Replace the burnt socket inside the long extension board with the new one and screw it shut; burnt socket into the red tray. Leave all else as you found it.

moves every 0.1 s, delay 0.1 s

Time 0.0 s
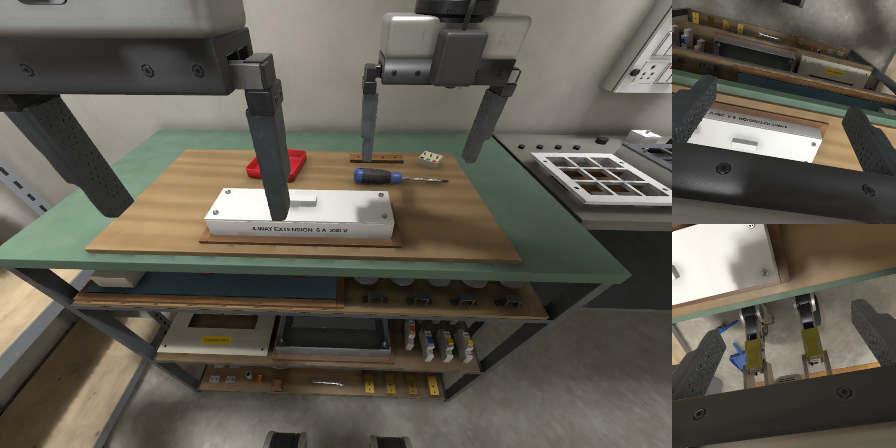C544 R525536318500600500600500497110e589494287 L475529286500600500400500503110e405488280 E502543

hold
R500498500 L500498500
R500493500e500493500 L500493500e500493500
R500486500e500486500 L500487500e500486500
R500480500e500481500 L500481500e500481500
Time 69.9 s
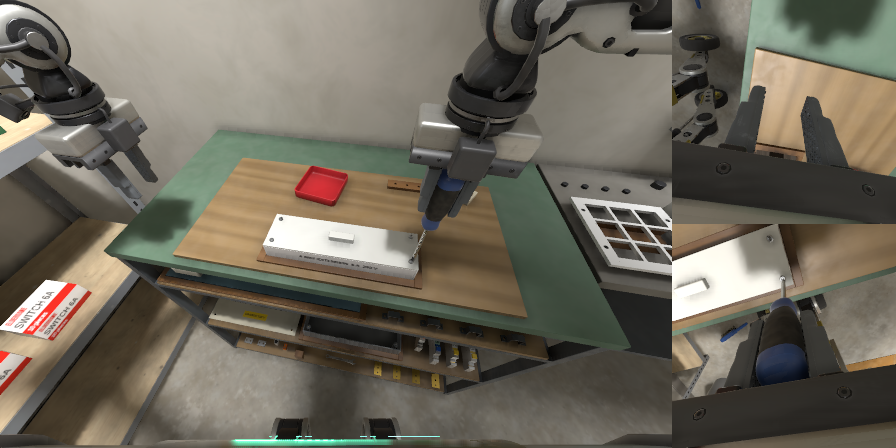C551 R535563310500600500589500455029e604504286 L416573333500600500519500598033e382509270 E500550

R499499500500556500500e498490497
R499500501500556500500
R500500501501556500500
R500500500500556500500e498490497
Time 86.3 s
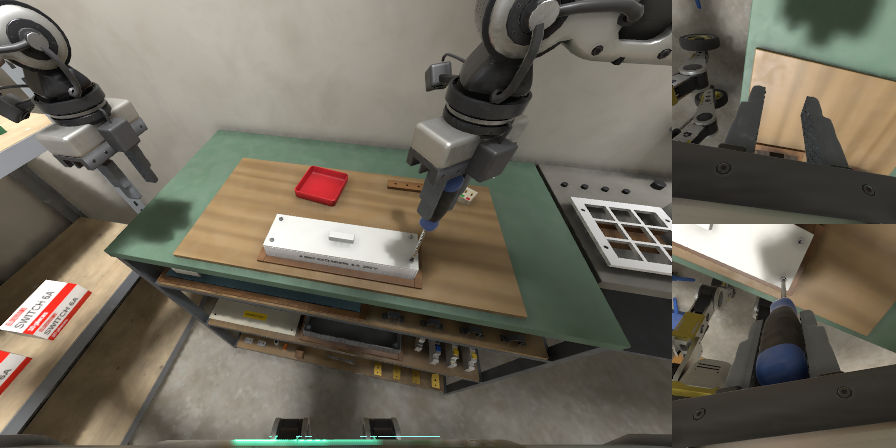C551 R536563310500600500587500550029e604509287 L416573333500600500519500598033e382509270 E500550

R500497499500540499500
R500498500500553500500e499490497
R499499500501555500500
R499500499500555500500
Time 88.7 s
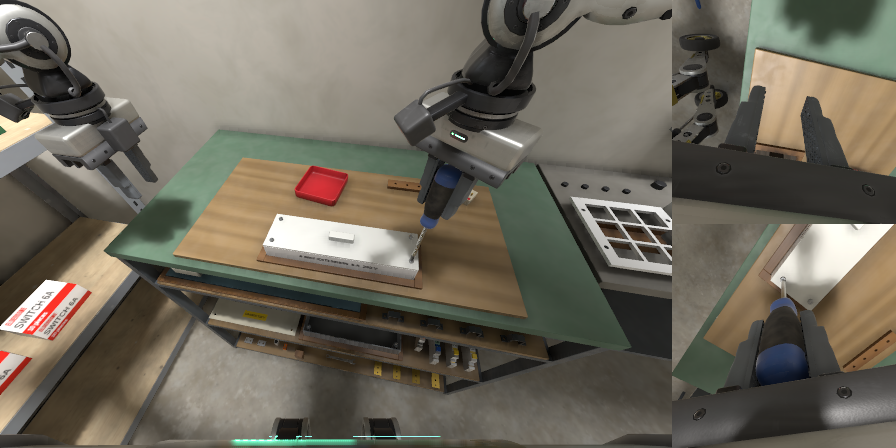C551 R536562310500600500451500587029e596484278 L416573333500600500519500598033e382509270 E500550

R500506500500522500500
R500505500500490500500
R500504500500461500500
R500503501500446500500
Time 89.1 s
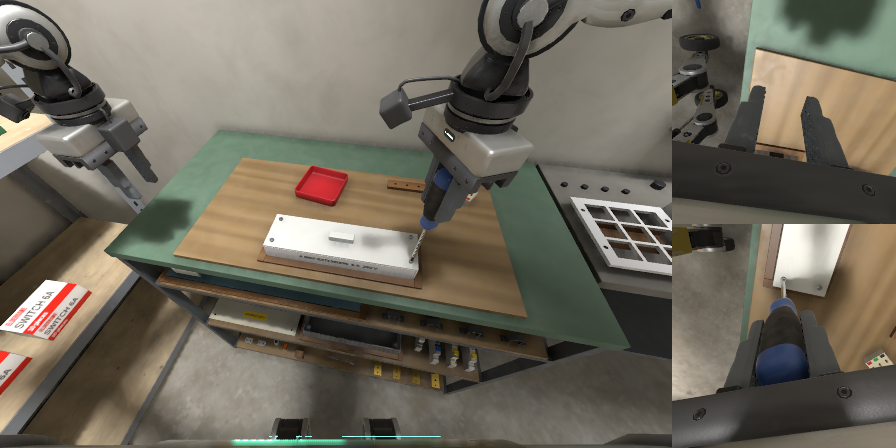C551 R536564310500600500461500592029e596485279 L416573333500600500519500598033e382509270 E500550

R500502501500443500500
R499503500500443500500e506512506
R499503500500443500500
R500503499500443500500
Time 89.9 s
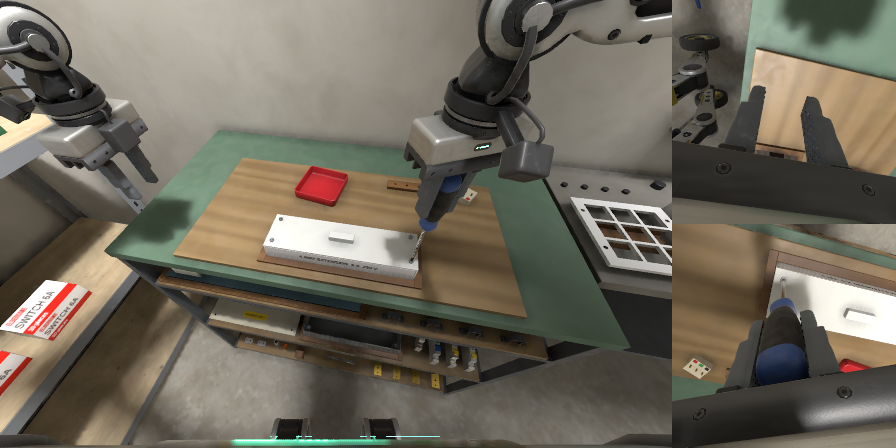C551 R535564310500600500411500454029e601495284 L416573333500600500519500598033e382509270 E500550

R501503499499443500500
R502502500499443500500e504510503
R501502500499443500500
R501503500500443500500
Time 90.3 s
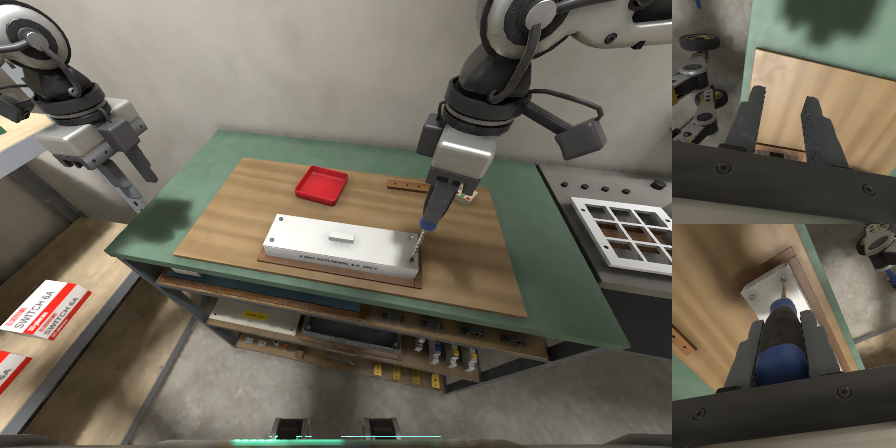C551 R535564310500600500474500403029e602500285 L416573333500600500519500598033e382509270 E500550

R501503500500443500500e503509502
R501502500500443500500
R501502500500443500500
R501502501500443500500
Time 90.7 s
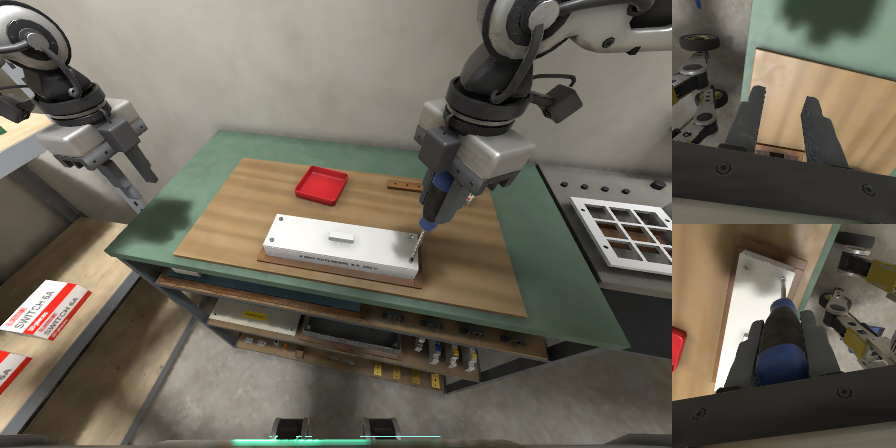C551 R535564310500600500554500416029e604504286 L416573333500600500519500598033e382509270 E500550

R501502501500443500500e502508502
R501502501500443500500
R501502501500443500500
R500502501500443500500e501507502
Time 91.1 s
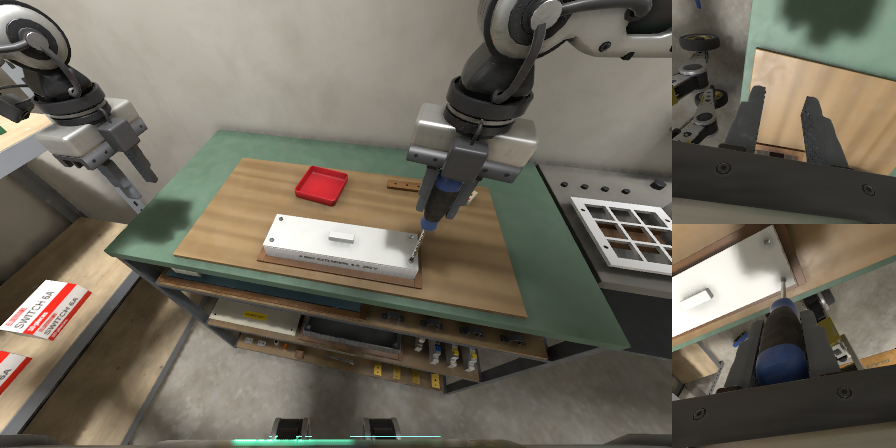C551 R536564310500600500599500483029e604507287 L416573333500600500519500598033e382509270 E500550

R500502501500447500500
R500502501500466500500
R500502500500487500500
hold
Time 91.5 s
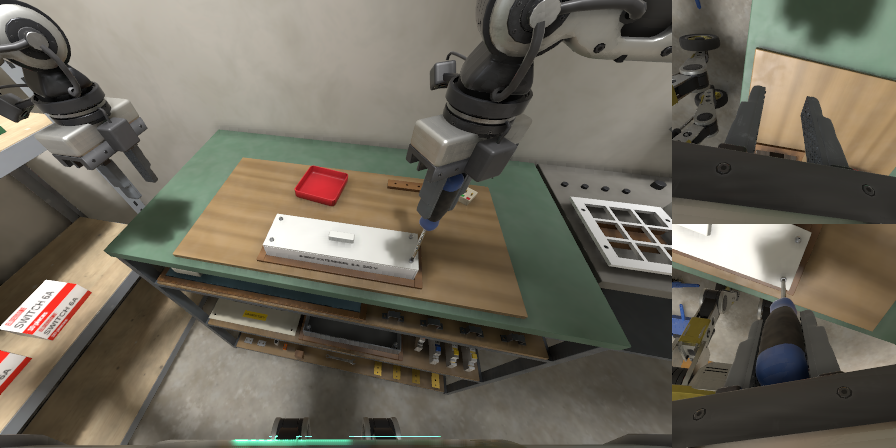C551 R536563310500600500591500542029e604509288 L416573333500600500519500598033e382509270 E500550

hold
R501501501
R501499501
R500496500
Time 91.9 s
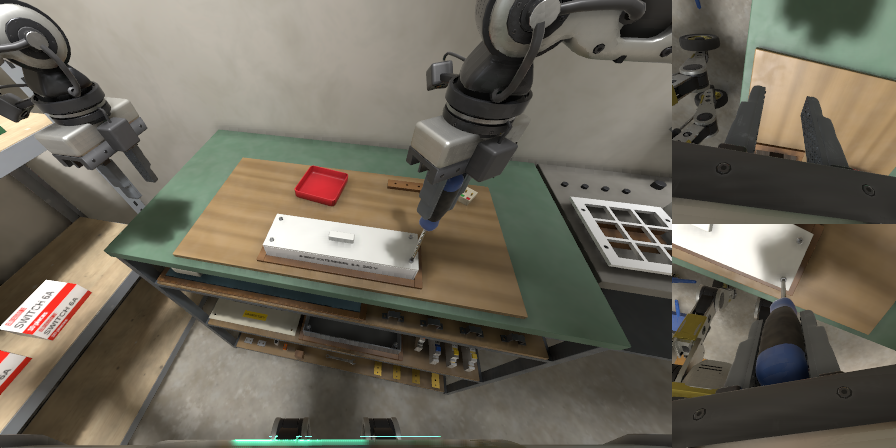C551 R536563310500600500590500543029e604509288 L416573333500600500519500598033e382509270 E500550

R500492500
R500488500
R497484501
R484484503500505500500
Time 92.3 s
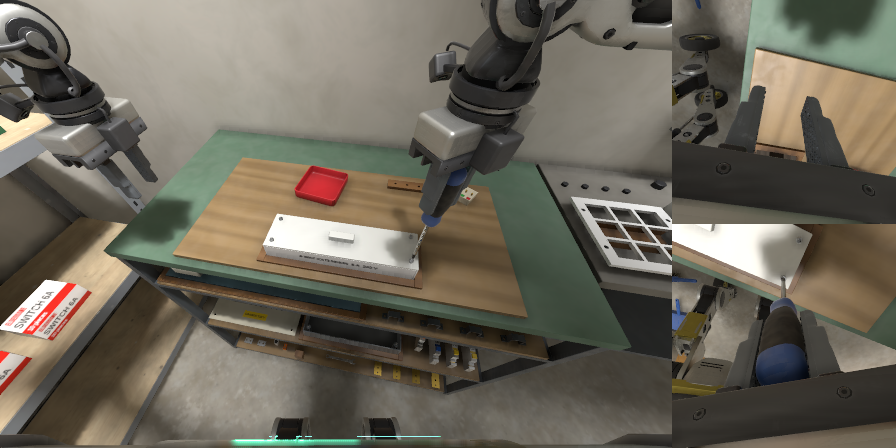C551 R535560310500600500590500543029e603507287 L416573333500600500519500598033e382509270 E500550

R469486506500511500500e473484515
R457492508501515500500e462483520
R451498509501517500500e455486521
R449500510500518500500
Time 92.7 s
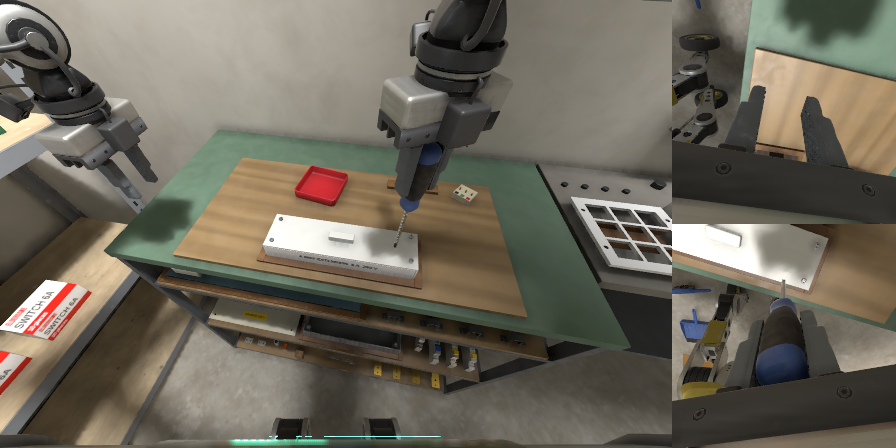C551 R521555313501600500596499527029e588501295 L416574333500600500519500598033e382509270 E500550

R449500510500519501500
R448500510500519501500
R448500510500518501500
R448500510501518500500
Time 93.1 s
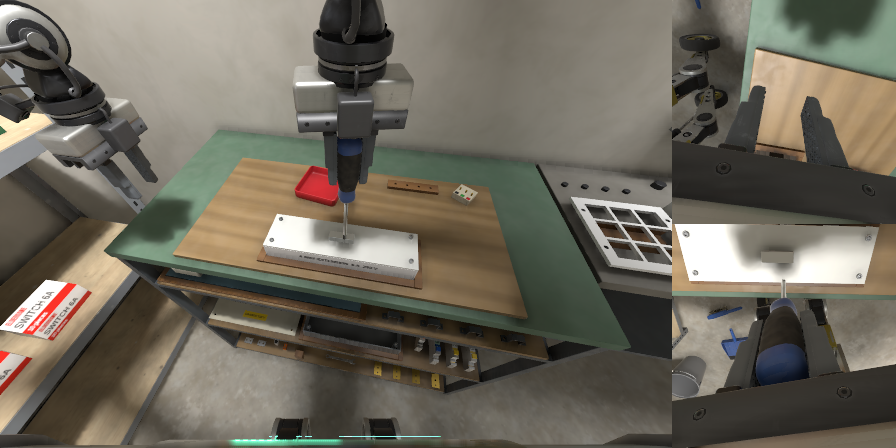C551 R499555317500600499600500499029e566499302 L416573333500600500519500598033e382509270 E500550

R449500510501518500500e448497501
R451500510501517500500
R454500509501516501500
R465500507500513501500
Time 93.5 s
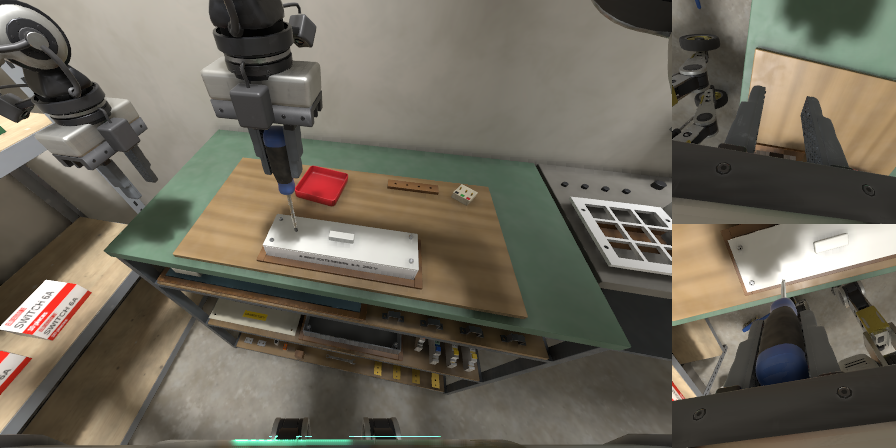C551 R477555321501600500596499473029e544499302 L416573333500600500519500598033e382509270 E500550

R478500505500512501500
R491500503501525500500
R498500501501541500500
R500499500500550500500
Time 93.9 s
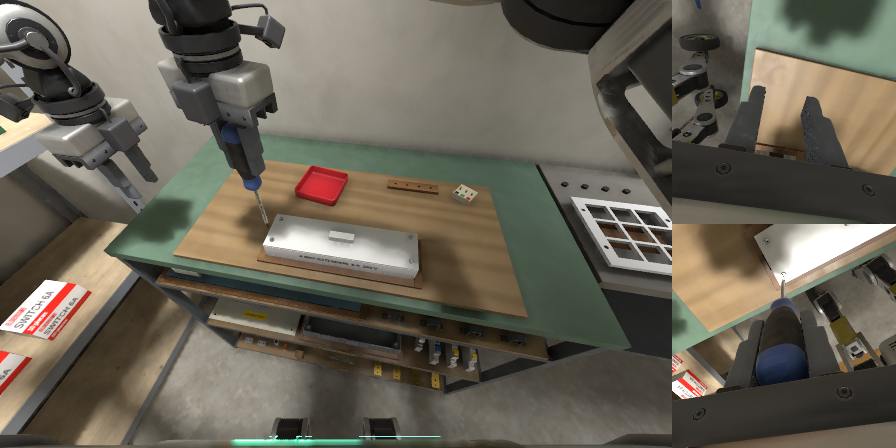C551 R469555323500600500583500444029e537499300 L416573333500600500519500598033e382509270 E500550

R500499500500552500500e498489494
R500500500500552500500
R500500500500551500500
R500500500500551500500
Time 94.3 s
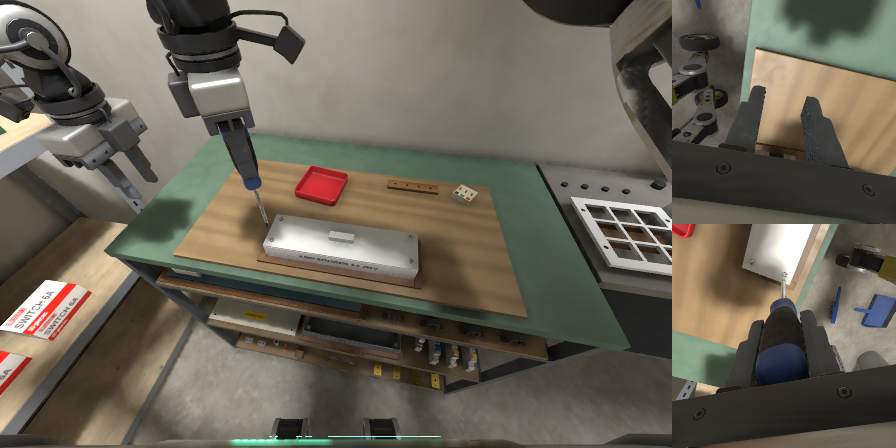C551 R469555323500600500521500402029e536495298 L416573333500600500519500598033e382509270 E500550

R500499500501552500500
R500499500501552500500e497488492
R500500500500552500500
R500500500500552500500
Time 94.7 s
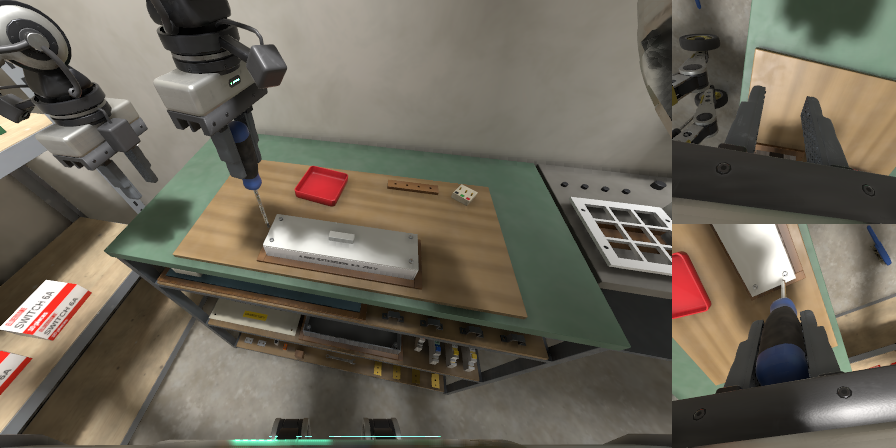C551 R469555323500600500447500415029e534491295 L416574333500600500519500598033e382509270 E500550

R500500500500552500500
R500499500500552500500
R500499500500551500500
R500500500500551500500e497494494
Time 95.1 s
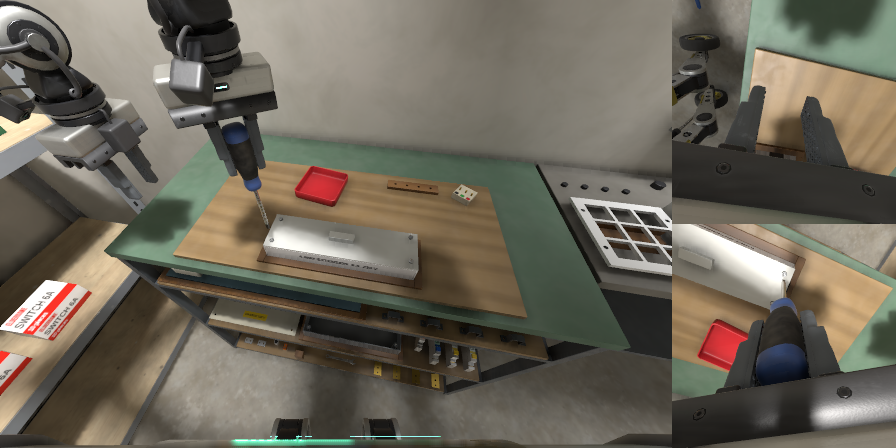C551 R469555323500600500403500477029e532488292 L416574333500600500519500598033e382509270 E500550

R500500500500552500500e499498498
R500500500500552500500e500499499
R500499500500552500500e500499499
R500500500500552500500e499499498
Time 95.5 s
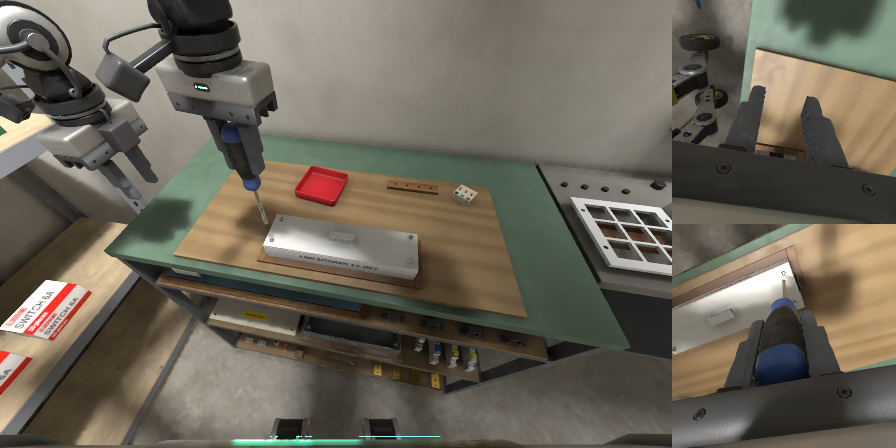C551 R469555323500600500414500551029e532487291 L416574333500600500519500598033e382509270 E500550

R500500500500548500500e501501501
R500500500500530500500
R501499500500511500500
hold
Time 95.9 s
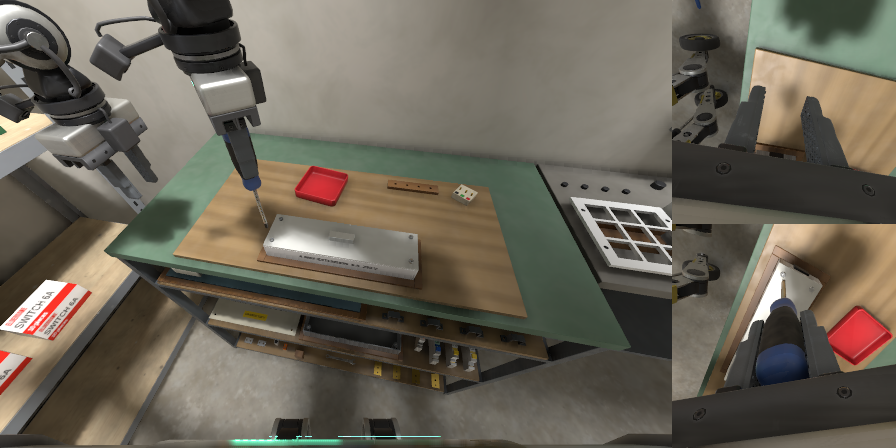C551 R469555323500600500454500589029e532487291 L416573333500600500519500598033e382509270 E500550

hold
R500510500
R500519499
R500520499
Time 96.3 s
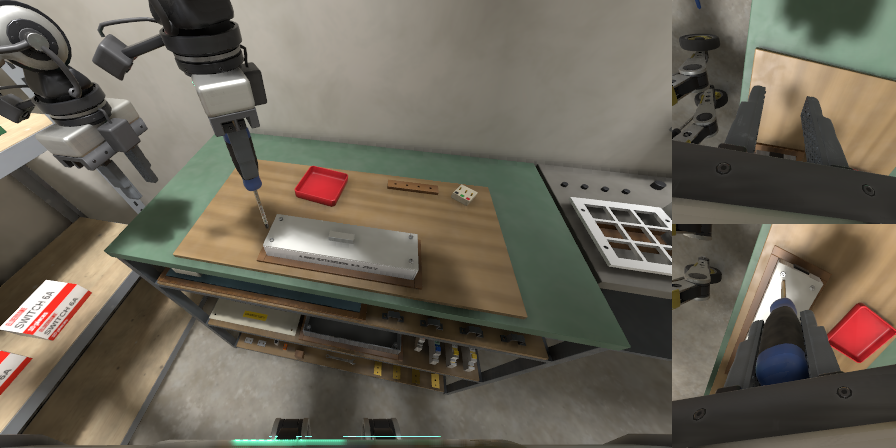C551 R469558323500600500454500589029e532488292 L416573333500600500519500598033e382509270 E500550

R500514500500499500500
R500511500500492500500
R500508500500482500500
R499505500500466500500
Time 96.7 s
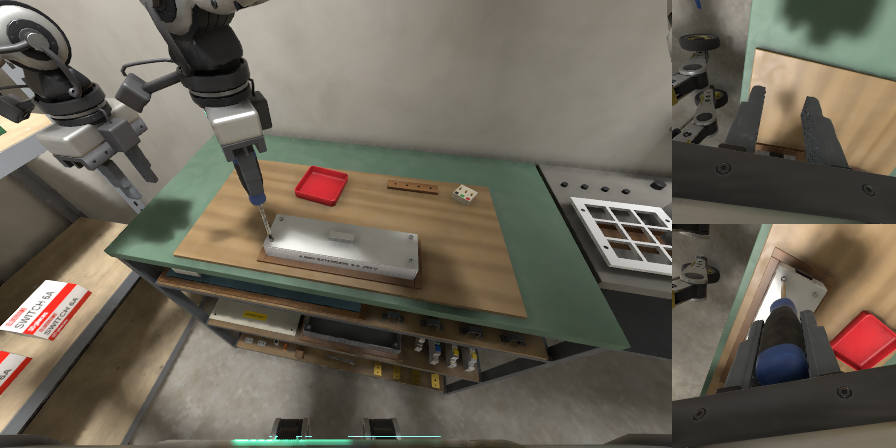C551 R469564323500600500447500585029e532490294 L416573333500600500519500598033e382509270 E500550

R499503500500452500500
R500504500500445500500
R500504500500444500500
R500502499500444500500
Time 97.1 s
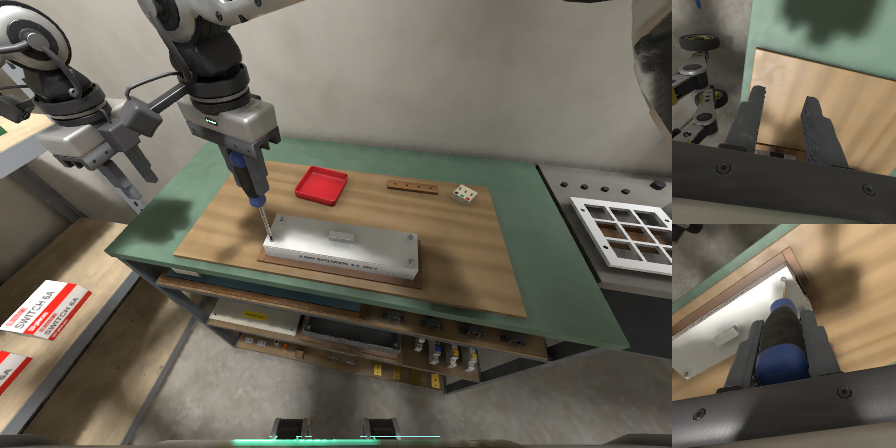C551 R469565323500600500405500531029e534495297 L416574333500600500519500598033e382509270 E500550

R500502499499444500500
R500503499499444500500
R500503499499443500500
R500503499499443500500
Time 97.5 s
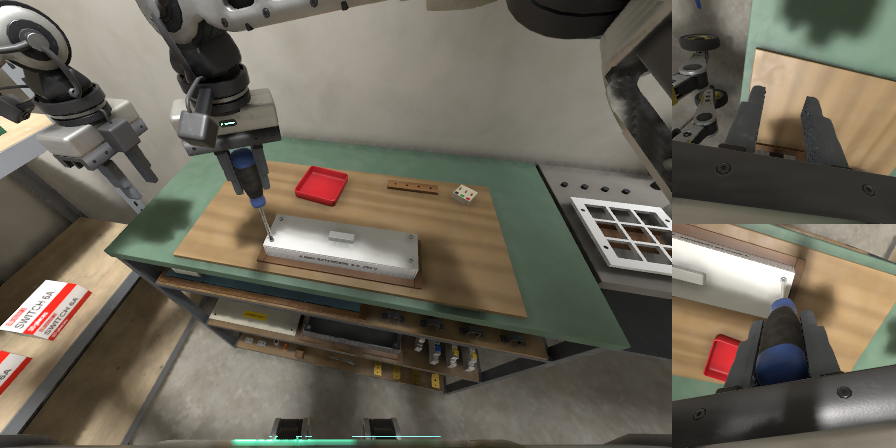C551 R468565323500600501413500451029e536500300 L416573333500600500519500598033e382509270 E500550

R501503499499444500500
R501503499499444500500
R501503499499444500500
R501503499499444499500
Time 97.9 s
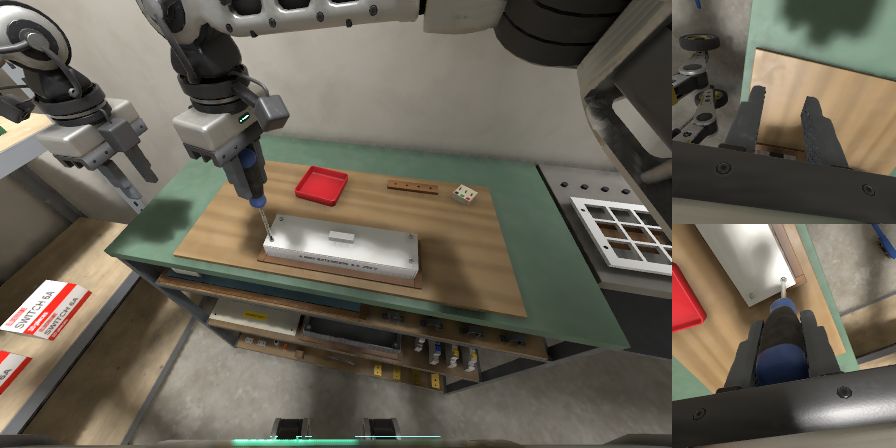C551 R469564323500600501478500402029e538504302 L416573333500600500519500598033e382509270 E500550

R501503499500443499500
R501503499499443499500e502507502
R502503500499444499500
R501503500499444499500
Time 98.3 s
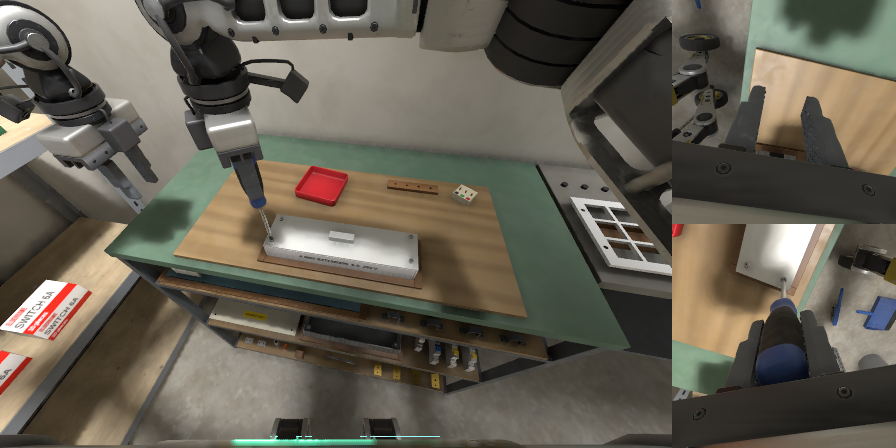C551 R469564322500600501558501418029e539507304 L416573333500600500519500598033e382509270 E500550

R501503500499444499500
R501503501499444499500
R501503501499444499500
R501503501500443500500
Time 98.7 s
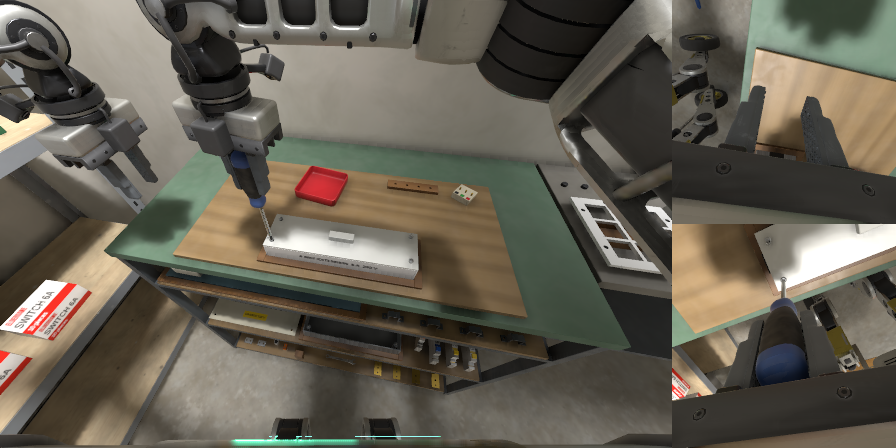C551 R469564323500600500599500487029e539510305 L416573333500600500519500598033e382509270 E500550

R501503500500447500500
R501503500500467499500
R500503500500488499500
hold
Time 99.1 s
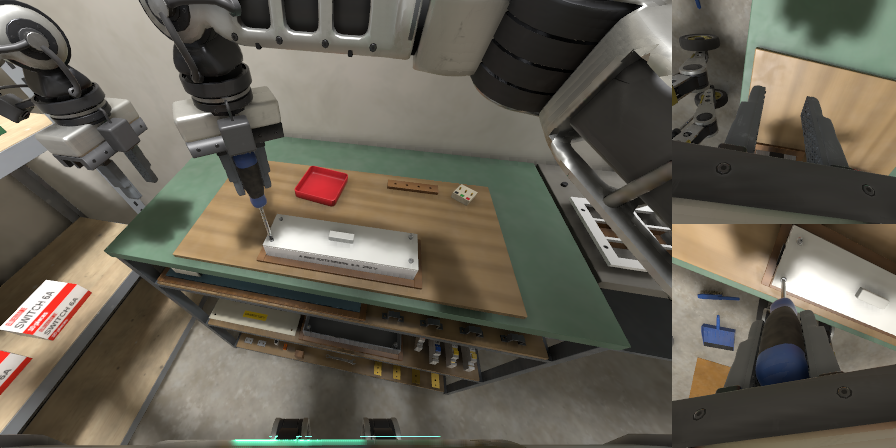C551 R469564323500600500589500546029e539512305 L416573333500600500519500598033e382509270 E500550

hold
R500500500500492500500
R500497500500489500500
R500496500500511500500
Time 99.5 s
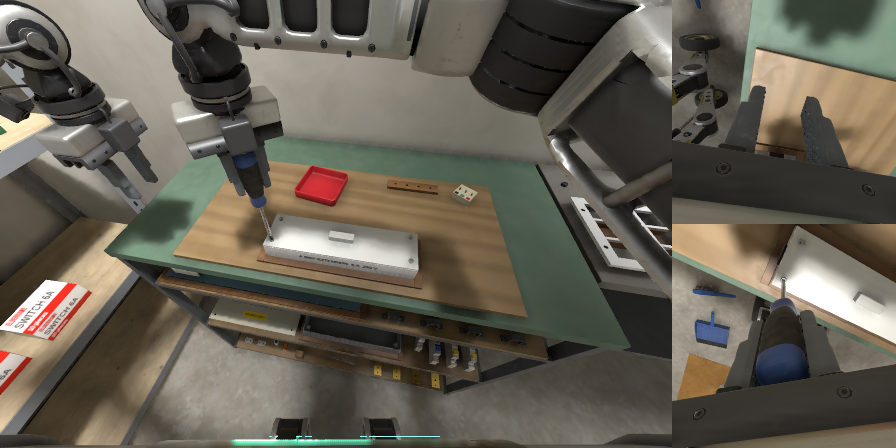C551 R469564323500600500585500553029e539512305 L416573333500600500519500598033e382509270 E500550

R500496499500539500500e497491498
R499498499500553500500e498490497
R499499499500556500500
R500500500500556500500
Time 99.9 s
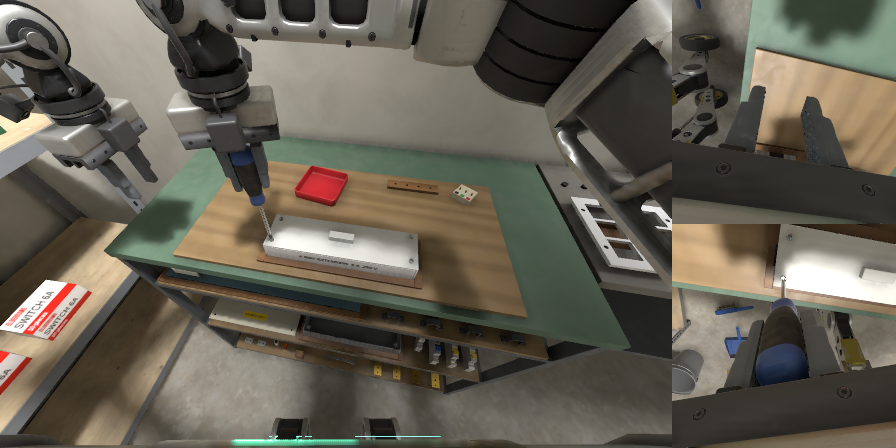C551 R469563322500600500600500499029e538509304 L416573333500600500519500598033e382509270 E500550

R500500500500556500500
R499500500500556500500
R499499500500556500500
R500500500500556500500
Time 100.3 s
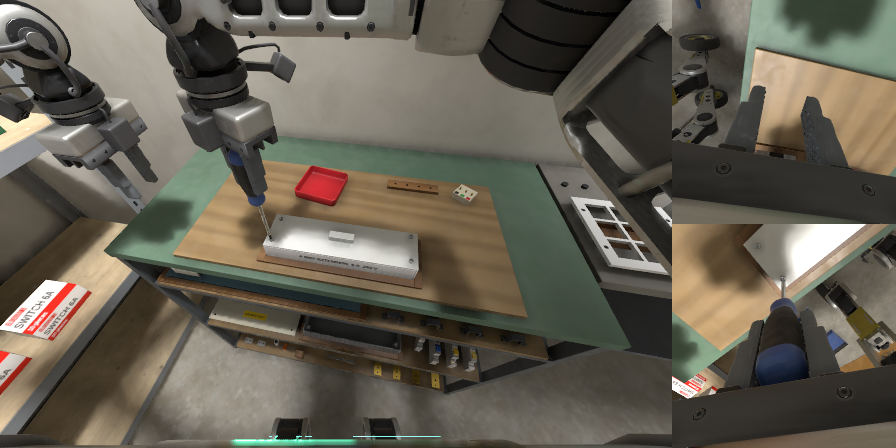C551 R468563322501600500566500425029e538506303 L416573333500600500519500598033e382509270 E500550

R500500500501555500500e499489496
R499500500501555500500
R499499500500556500500
R499499501500556500500
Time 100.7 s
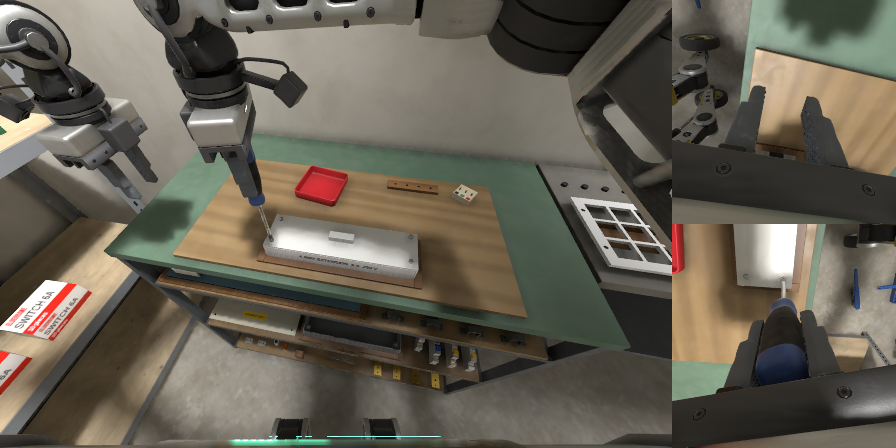C551 R468563322500600500490500400029e537503302 L416573333500600500519500598033e382509270 E500550

R500500501500556500500
R500500500501556500500
R501500500501556500500
R500499501500556500500e497488493
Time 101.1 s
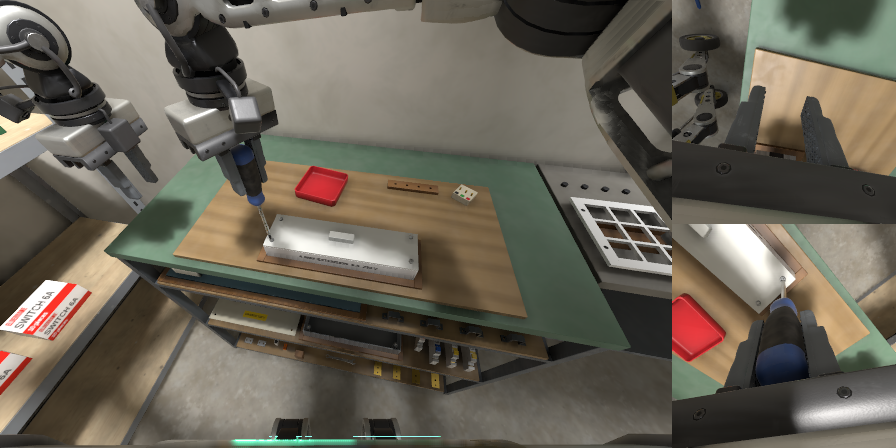C551 R468563323500600500420501441029e536499300 L416574333500600500519500598033e382509270 E500550

R500500501500556500500
R500500501500555500500
R501500500500555500500
R501499500500556500500
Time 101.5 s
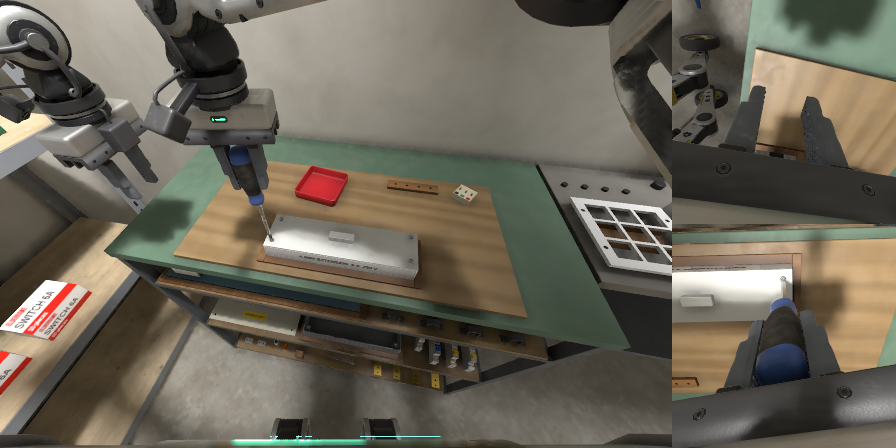C551 R468563323500600500402500519029e534495297 L416574333500600500519500598033e382509270 E500550

R501499500500556500500
R500500500500556500500
R500500500500553500500e496494494
R500503500500541500500
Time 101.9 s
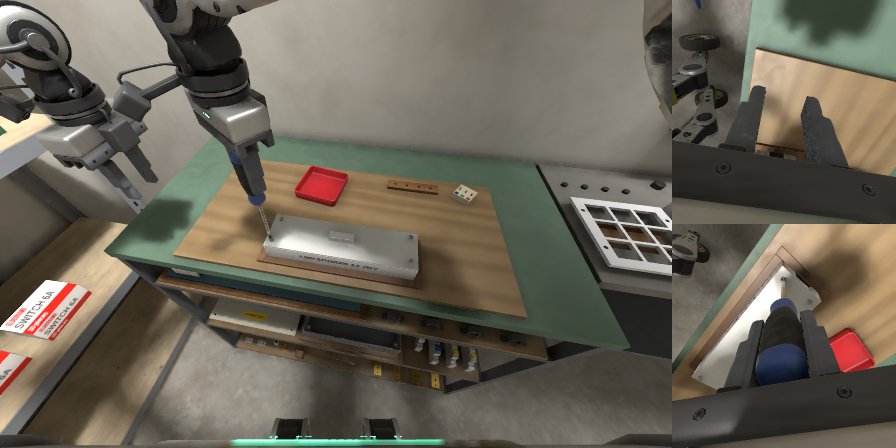C551 R468563323500600500448500585029e532491294 L416574333500600500519500598033e382509270 E500550

R501505500500522500500
R500504500500489500500
R499503500500460500500
R499503500500447500500
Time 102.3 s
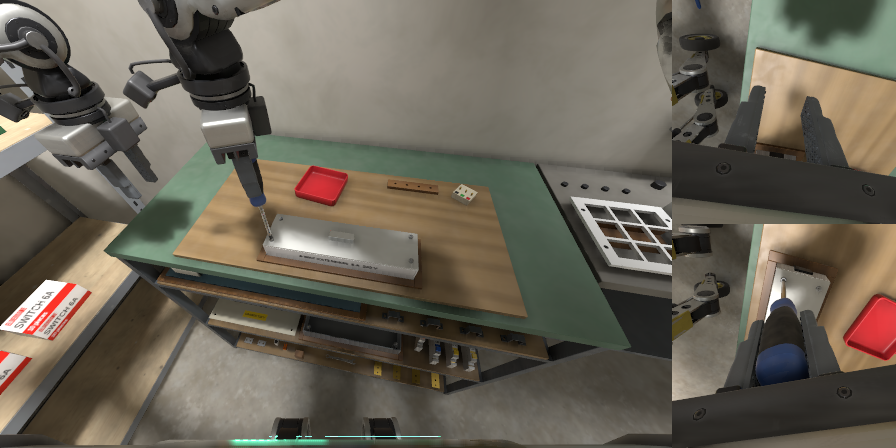C551 R469564323500600500457500590029e533492295 L416573333500600500519500598033e382509270 E500550

R500503500500444500500
R500503500500443500500
R499503500499443500500
R499503500499443500500
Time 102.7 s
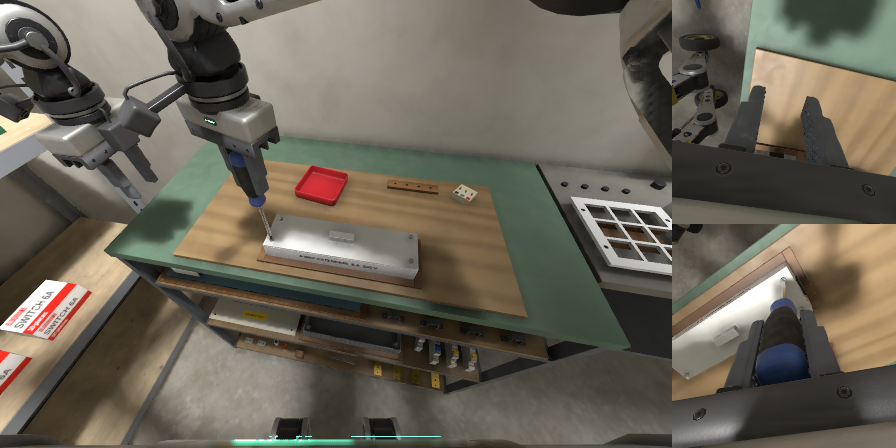C551 R468564323501600501405500531029e535497298 L416573333500600500519500598033e382509270 E500550

R500503499499443500500
R500503499500443501500
R500503499499443501500
R500503499499443500500
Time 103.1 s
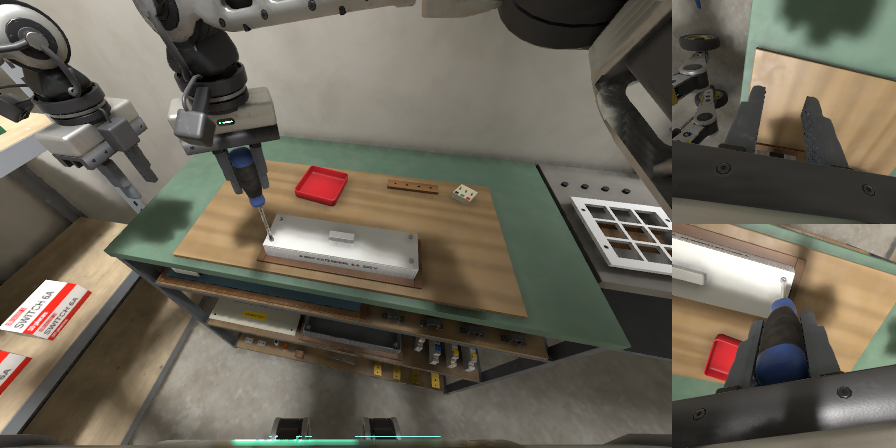C551 R468564323500600501413501451029e536501301 L416573333500600500519500598033e382509270 E500550

R500503499499443500500
R501503499499443500500
R501503500499443500500
R501503500499443500500
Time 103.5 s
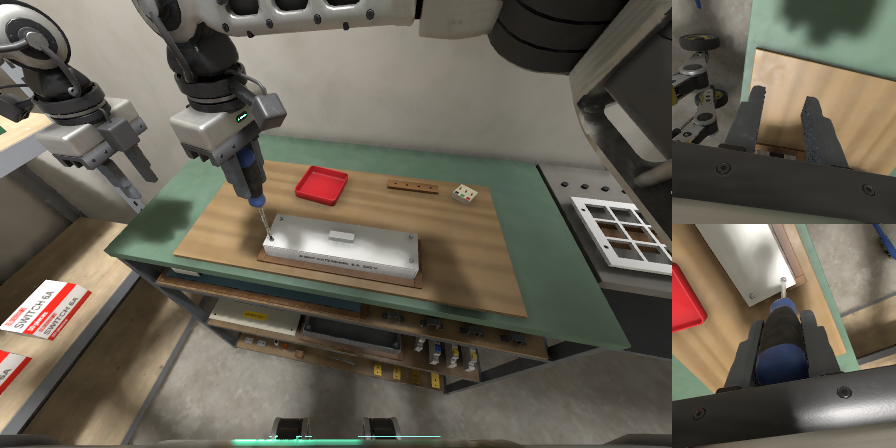C551 R468564322500600501478501403029e538505303 L416573333500600500519500598033e382509270 E500550

R501503500499443500500
R501503500499443500500
R501503500499443500500e502505502
R500503500499443500500
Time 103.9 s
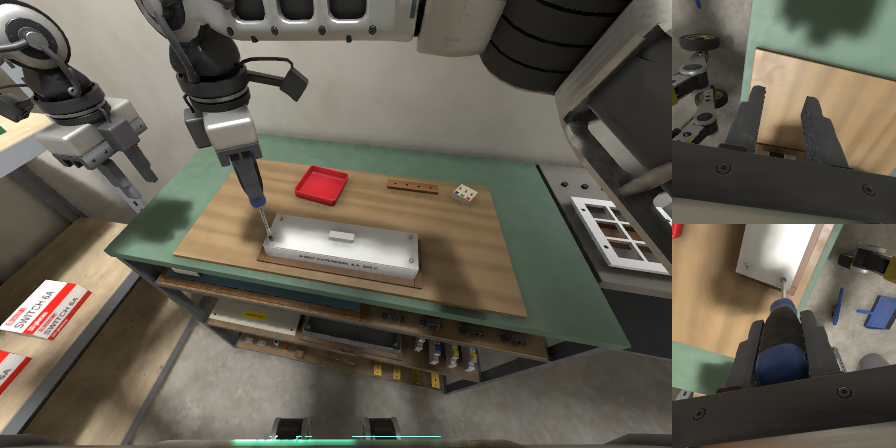C551 R469564322500600500557500418029e538508304 L416573333500600500519500598033e382509270 E500550

R500503500500443499500
R500503500500443500500
R500503501499443500500e501504501
R500503501499443500500
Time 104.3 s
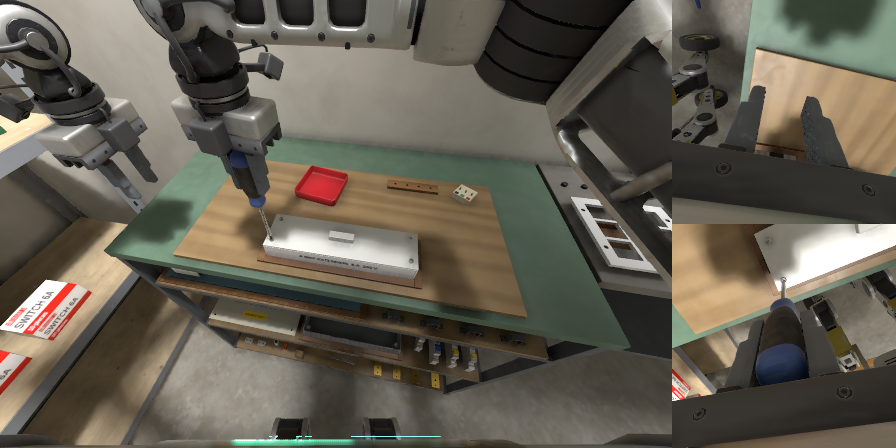C551 R469564323500600501599500486029e538510304 L416573333500600500519500598033e382509270 E500550

R500503501500446500500
R500503500500466500500
R500503500500487500500
hold
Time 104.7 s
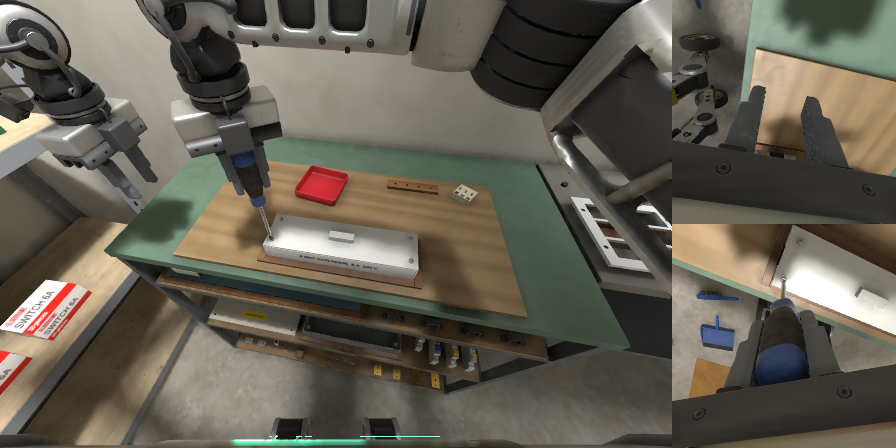C551 R469564323500600500589500545029e538511305 L416573333500600500519500598033e382509270 E500550

hold
R500500500499491500500
R500497500499488500500
R500496500500511500500
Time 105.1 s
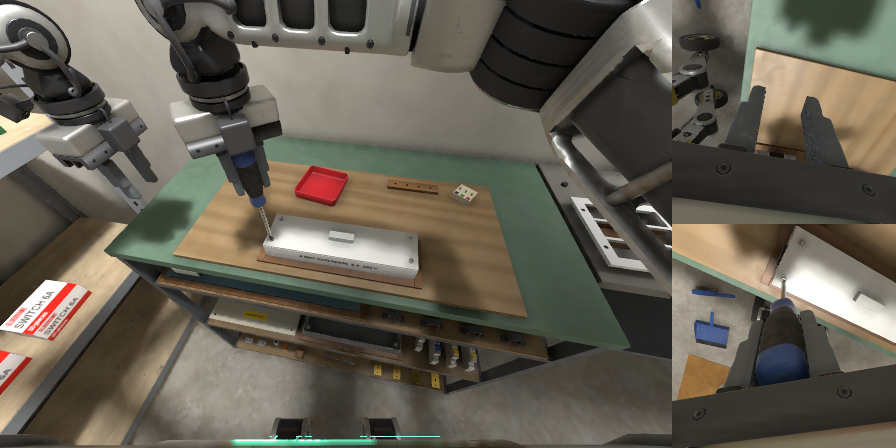C551 R469564323500600500585500553029e538511305 L416573333500600500519500598033e382509270 E500550

R500496499500539500500
R500498499500553500500
R500500500500556500500
R500500500501556500500
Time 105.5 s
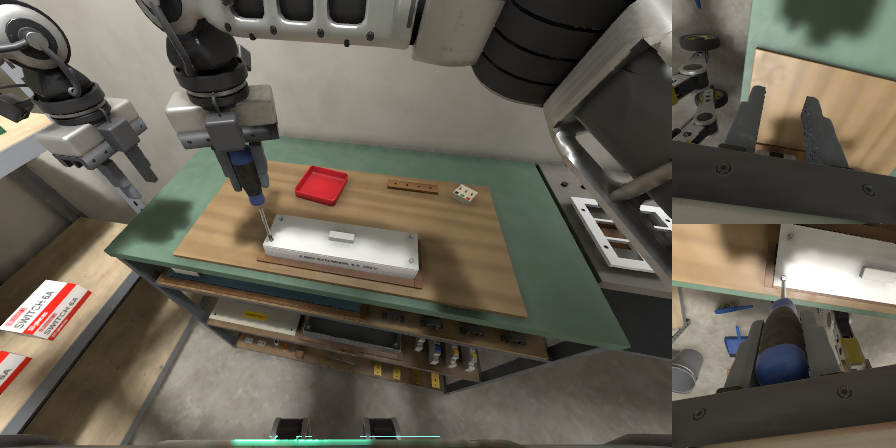C551 R469563322500600500600500499029e538509304 L416573333500600500519500598033e382509270 E500550

R500499500501556500500e500490497
R499500500500556500500
R499500500500556501500
R499500500500556500500
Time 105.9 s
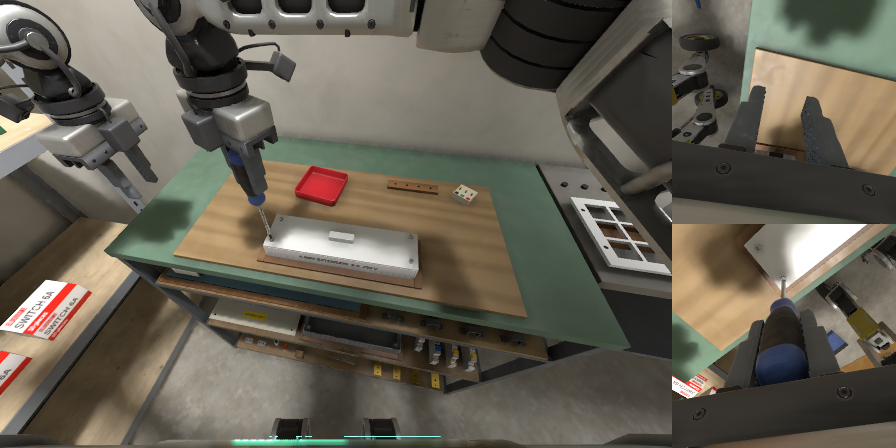C551 R468563322500600500566500425029e538506303 L416573333500600500519500598033e382509270 E500550

R500499500500555500500
R500500500500555500500e498489495
R500500500501556500500
R499499501501556500500
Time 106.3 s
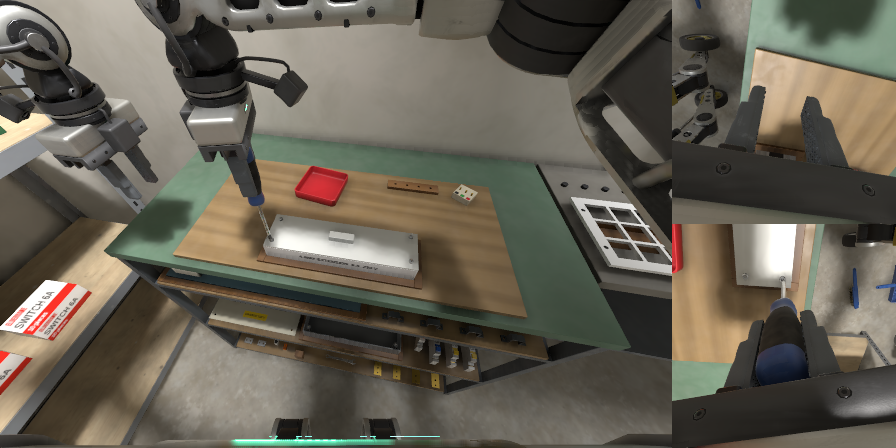C551 R468563322500600500490500401029e537501301 L416573332500600500519500598033e382509270 E500550

R499499500500556500500
R500500501500556500500
R500500501500556500500
R500500500500556500500
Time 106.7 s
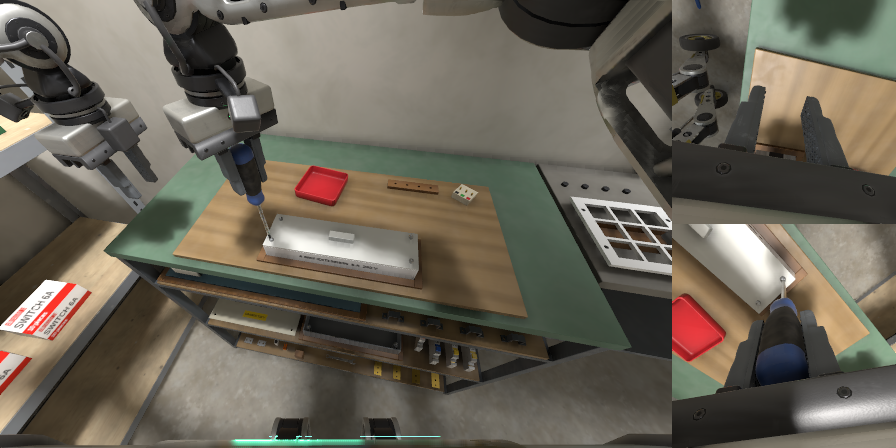C551 R468563323500600500420500441029e536498299 L416573333500600500519500598033e382509270 E500550

R501499500500555500500
R500500500500555500500
R500500500500556500500
R501500501500556500500e494487491
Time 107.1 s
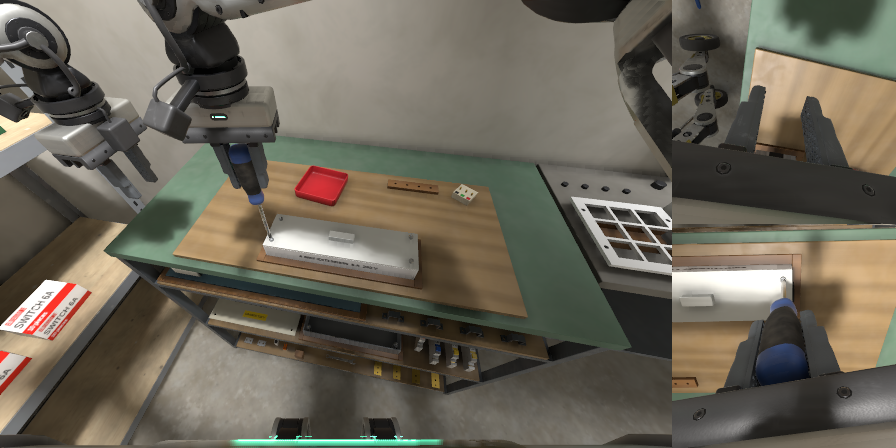C551 R468563323500600500402500519029e534494297 L416573333500600500519500598033e382509270 E500550

R501499501500556500500
R501499500500556500500e496492494
R500500499500553500500e498497497
R501503500500541499500
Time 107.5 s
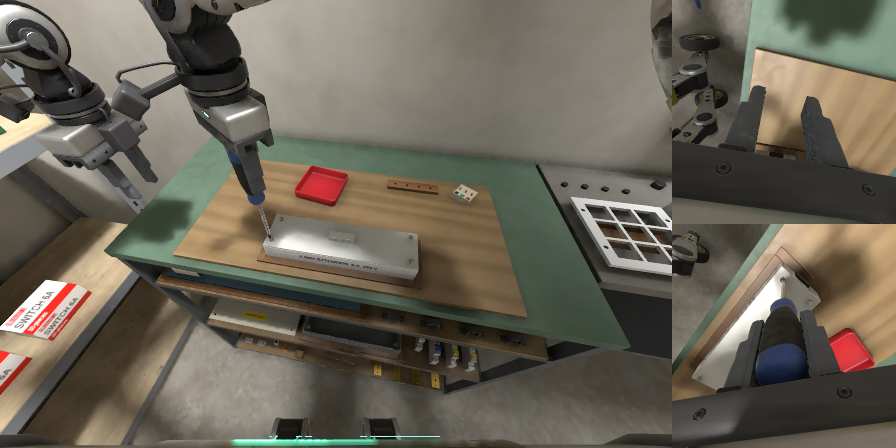C551 R469563323500600500448500585029e533491294 L416573333500600500519500598033e382509270 E500550

R500506500500522500500
R500504500500489500500
R500504500500460500500
R500503500500447500500
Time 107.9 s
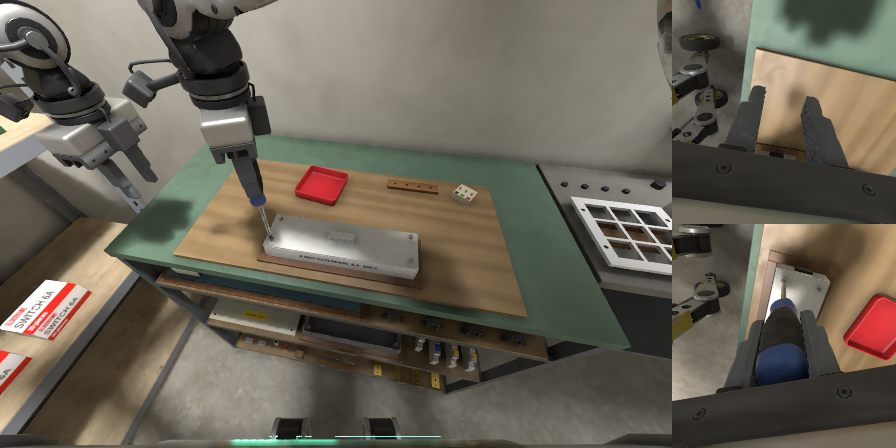C551 R469564323500600500457500590029e533492295 L416573333500600500519500598033e382509270 E500550

R499503500500444500500
R499503500500443500500
R499503500499443500500
R500503500499443500500
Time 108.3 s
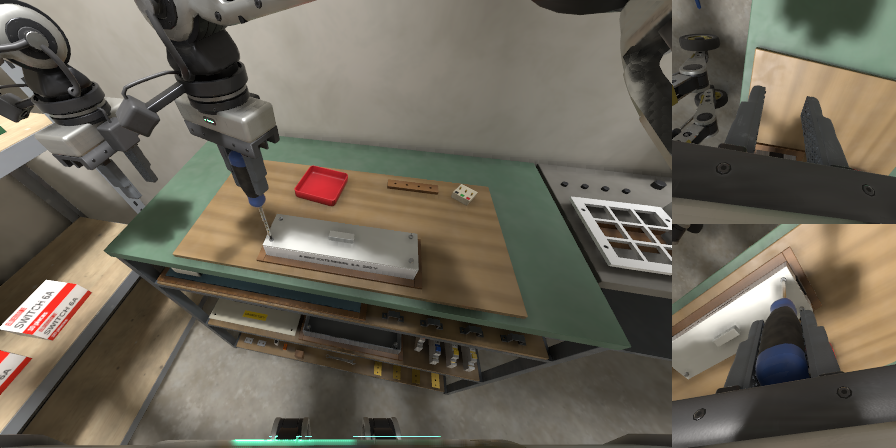C551 R468564323501600501405500531029e535496298 L416573333500600500519500598033e382509270 E500550

R500503500499443501500
R500503499500443501500
R500503499500443500500
R500503499499443500500
